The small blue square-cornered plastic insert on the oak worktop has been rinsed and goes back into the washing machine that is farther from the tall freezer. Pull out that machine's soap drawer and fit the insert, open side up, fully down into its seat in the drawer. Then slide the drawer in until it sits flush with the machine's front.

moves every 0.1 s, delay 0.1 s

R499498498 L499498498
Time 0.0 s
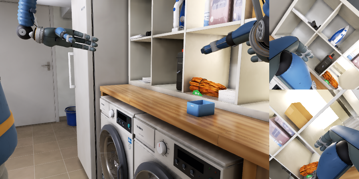C509 R580491421470522593594490532154t526483696i537667699m507668700r478668694e528410283 L432478535586528458455505411154t526517696i537333699m507332700r478331694e377368509

Lt511494502i500495498m500498500
Lt559458501i503476489m500486498r499494498
Lt591411479i506455473m500464493r498481493
Lt576374447i508448462m501438473r494454477
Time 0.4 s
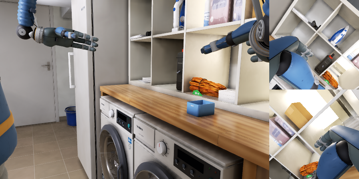C509 R579491421470522593594490532154t526483696i537667699m507668700r478668694e527410283 L432478535587528458456505411146t570491700i539318692m507322699r477327692e377368509

Lt512369427i506466472m501445468r494455474
Lt469409445m501468475r495465473
Lt471460476i502492491m500488489r497486487
Lt487491496i499497497m500500499
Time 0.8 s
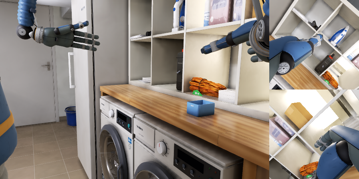C509 R580491421470522593594490532154t526483696i537667699m507668700r478668694e527410283 L432478535587528459456504410048t603343623i546278663m508258666r471274661e377368509

Lt497513511i489533526m499542529r500518515
Lt488535520i485589543m499616530r504579534
Lt472556516i489627531m502655473r509642499
Lt453566498i498602507m504613426r510630435
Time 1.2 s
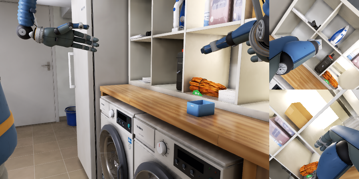C509 R579491421470522593594490532154t526483696i537667699m507668700r478668694e527410283 L432478535586528458455504411000t588365640i531343701m506350699r472333691e377368509

Lt459552489i502554494m504545437r508569418
Lt475530490m501508476
Lt487510493i501504499m500502491
Lt495501496i501505499r500500496
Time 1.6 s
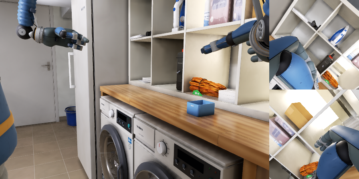C509 R579491421470522593594490532154t526483696i537667699m507668700r478668694e527410283 L432478535586528458455505411000t543429634i531418700m510430625r482436610e377368509

Lt498501497i500504499
Ri501500500m501500500r500484502
Ri503500500m502500500r500434490 Lt498500497i500503499
Ri504500500m503500500r502408454 Lt498499498
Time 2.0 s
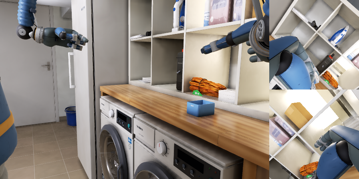C509 R580491421470522593594490532154t526483696i538667699m508668700r478655695e527410283 L432478535586528458455505411000t539430631i531422699m510430620r482436607e377368509

Rm503500500r504425417
Rr504468430 Lt499499499
hold
Rr500501490
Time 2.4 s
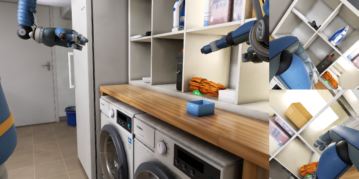C509 R579491421470522593594491532154t526482696i541667699m511668700r482564611e527410283 L432478535586528458455505411000t538430629i532423699m510430620r482436607e377368509

Rt500501500i501498501m500499500
R499499501499500500500t500509502i500487501m500491500r500500499 L501503497498499500500
R498501503498500499500t500515502i500485501m500488500 L504512494496497500500
R497503508495500498500t500513501i500489499m500488500 L509526490491493501500
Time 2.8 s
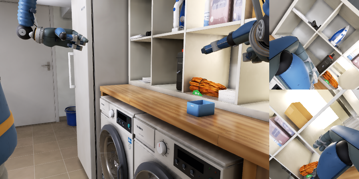C509 R579492422470522593594491532146t526487697i541656700m511662700r482565606e527410283 L433479535587528458456503410000t538429629i532423699m510430620r482436607e377368509

R497505511493500497500i500490499m500488500 L514539486487490501500
R496507516491500497500i500488500m500488500 L517547482483488501500
R495508519489500496500i500487500m500488500 L518552480482487501500
R494509522487500496500t500504498i500487500m500488500 L518553479481486502500
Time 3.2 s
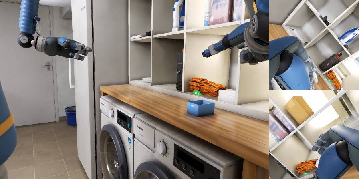C509 R579495426471531591594491533119t527499699i541641699m511646700r482564606e527407287 L438493531591521465467488406000t538429629i532423699m510430620r482436607e377376515

R494509523486500495500t500511500i500487500m500488500 L518553479481486503500
R494510523486500496500t500512500i500487500m500488500 L518553479481487503500e505540518
R495511523486500495500t500512500i500488500m500488500 L519553479481487504500e509542515
R495510524487500495500t500511500i500488500m500488500 L519553479481487504500e511544513
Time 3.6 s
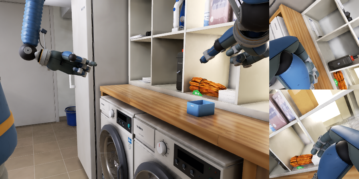C509 R577500435472547584593492535091t527510698i541624699m511630700r482564606e525401297 L445512525596515476483466408000t538429629i532423699m510430620r482436607e374391524

R495511524486500495500t500511500i500489500m500488500 L520553478481487504500
R495511524486500495500t500511500i500489500m500488500 L519553478481487504500
R494510524486500495500t500511500i500489500m500488500 L519553478481488504500e517545506
R493510524486500495500t500511500i500495500m500488500 L519553478480488504500e523542502
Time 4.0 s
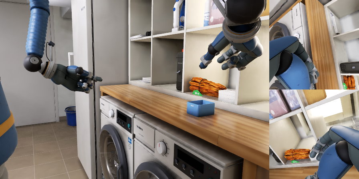C509 R576505443475562574593493537061t527524698i541609700m511614700r482564606e522395312 L453532519599512490499445417000t538429629i532423699m510430620r482436607e376410529

R495511524487501495500t500511500i500495500m500495500 L520553478480488503500e529540499
R496511524487501495500t500512500m500495500 L520552477480488503500
R496514523486500495500t500512500 L520552477480488504500
R497514522486500495500t500507500i501500500m500499500 L520552477480488504500
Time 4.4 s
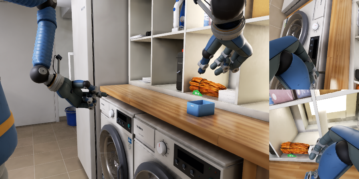C509 R575511452478574563592495538039t527539698i541603700m511604700r482564606e515390329 L460551513599513504512427433000t538429629i532423699m510430620r482436607e383427530

R498515521486500494500t500503499i500497500m500497499r500500499 L521551477480488504500
R500516520487500494500t500504500i500499500m500499500r500500501 L521551477480488503500e530531488
R501517520487500494500t500504499m500498499r500500499 L522551477480488503500e529529487
R503519518487501495500t500510498i499497499m500496499r500501496 L523551479480489503500e528526486
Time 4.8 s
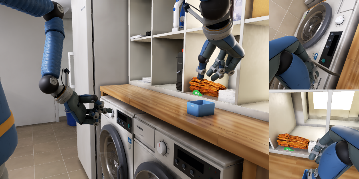C509 R575517459482585549592496540030t527546698i542601700m511602699r482564607e507390345 L468570506597516517522413455000t538429629i532423699m510430620r482436607e393442527

R505521516487501495500t500501500i500499500m500499500r499500500 L526549481481489503500e526523486
R507521512488501495500t500504499i500498499m500498499r500500499 L529546485482490503500e523521486
R508521510489500495500t499497502i501503501m500503501r500500503 L532542488483490503500
R509521507490500495500t499498501 L534537492484491503500
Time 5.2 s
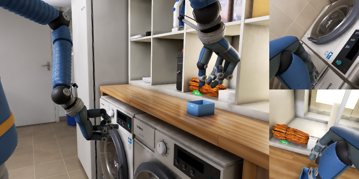C509 R577526465486593534592499540022t527551697i541599699m511599698r481565605e504397355 L477589501594522527528406479000t538429629i532423699m510430620r482436607e402453522

R510522506491500495500 L536532496486493503500
R510521506492500496500t500499500 L538527500488494503500
R509520506492500496500e498546518 L538525502489495503500
R508517504494501496500e497541515 L535521502490495503500
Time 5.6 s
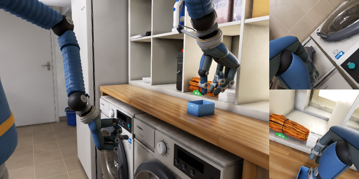C509 R581534467490597522591500541028t526548698i542602700m511602700r481565607e504408360 L490602500590528532531405498000t538429629i532423699m510430620r482436607e408460517

R506513502495500497500e497537512 L529517501492496502500
R503507500497500497500e499529508 L518510501495497501500
L509503500497499501500
hold
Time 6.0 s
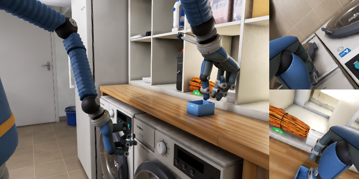C509 R584539468492598515591501541028t526548698i542602700m511602700r481565607e503417364 L500609501588532535532405508000t538429629i532423699m510430620r482436607e414463513

hold
hold
hold
L500499499
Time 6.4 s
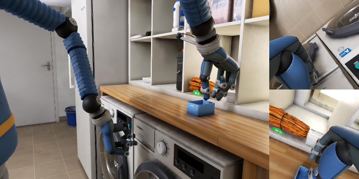C509 R584539468493599516591500541028t526548698i542602700m511602700r481565607e502416365 L500609501588534534533406509000t538429629i532423699m510430620r482436607e414463513

hold
L499498498
L499497498
hold
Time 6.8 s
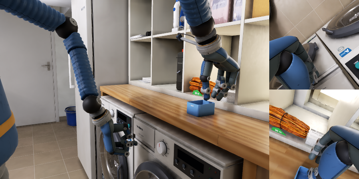C509 R584539468493599516591500541028t526548698i542602700m511602700r481565607e502417365 L500609501588534534533406509000t538429629i532423699m510430620r482436607e414463512

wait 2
R495497500500499500500 L500496499
R492498502501498500500 L501494500
R490501503501497500500 L506493503
R491506502 L511495505
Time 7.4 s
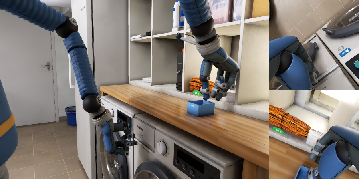C509 R583539469493598516591500542028t526548698i542602700m511602700r481565607e502416365 L500608501588534534533406509000t538429629i532423699m510430620r482436607e414462513

R493510501500498500500 L515498507
R496511500 L516499507
R498511499 L514498506
R498510498 L512497504
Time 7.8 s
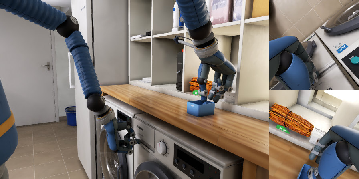C509 R582543470492598515590500544028t526548698i542602700m511602700r481565607e503419365 L505608503588534534533406509000t538429629i532423699m510430620r482436607e416461512

R497510498 L506496502
R497509498 L506494502501501499500
R497510498 L505491502501501496500
R498509498 L504487502502500493500
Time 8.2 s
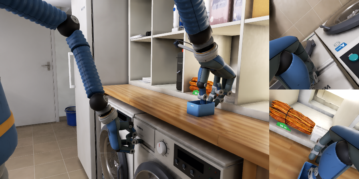C509 R581547470492598515590500544028t526548698i542602700m511602700r481565607e503423366 L507607504588534534533406509000t538429629i531422699m510430620r482436607e417461511

L504483501503500491500
L503481500504500490500i501506498
R498497498 L503482499504501490500i501508498
L502483499503501490500i502511497
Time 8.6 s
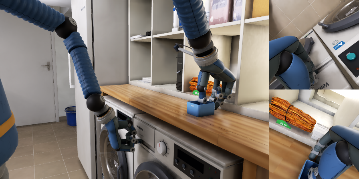C509 R582550470492598516590500544028t526548698i542602700m511602700r481565607e503425366 L507604504590527535527404507000t537429629i530410702m510430620r482436607e412463513

L503486499502501492500i503517496
Li503518495
Li503521494
L505491500i504526493
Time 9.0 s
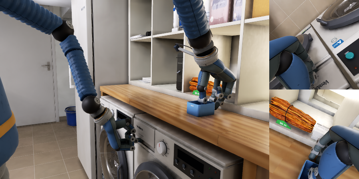C509 R582550470492598516590500544028t526548698i542602700m511602700r481565607e503424366 L506602504592520535519402506000t537429629i529404703m510430620r482436607e408466515

R497498498 Li504529492
Rt500504500i500495500m500496500 Li505531491
Rt500505500i500494500m500495500 L502489498502500497500i505531490
Rt500505500i500493500m500495500 L499486497i505531490
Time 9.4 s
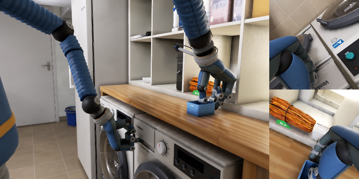C509 R582550470492598516590500544026t526549698i542601700m511601700r481565607e503424366 L506602504592520534519402506000t537429629i529407702m510430620r482436607e408466515

Rt500504500i500493500m500495500 L497486496i505534488
Rt500504500i500493500m500495500 L494488495i506538487
Rt500504500i500493499m500495500 L492489493i507541486
Rt500504500i499493499m500495500 L488489492i505544484e500497501
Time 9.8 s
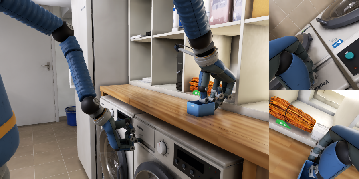C509 R582550470492598516590500544012t527555698i542591700m511594700r481565607e503424366 L506601504592519535518402505000t537429629i531404703m510430620r482436607e407467515

Rt500504500m500495500 L484491493i503549481
R495496499t500505500i500497500m500495500 L485490492i505545482
Rt499500500i501500500m500495500 L482492490501500499500
R497498498t500505498i499498499m500498498r500500498 L476493485501500500500i509546482
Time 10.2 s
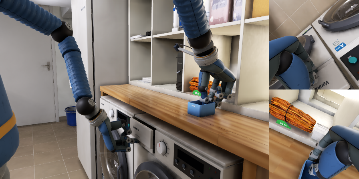C509 R581550470492598516590500544001t527559698i542585700m511588700r481565607e503423366 L501602501592519535518402505000t537429629i529407702m510430620r482436607e406467516

Rt501511496i498495498m500497497r500500495 L467495481501500501500i509546481
R496497499t502516495i498492497m500496497 L459496477501500501500
R496492498r500500495 L453496475501500501500i510546480
R496487498m499494497r500500495 L450497473500500501500
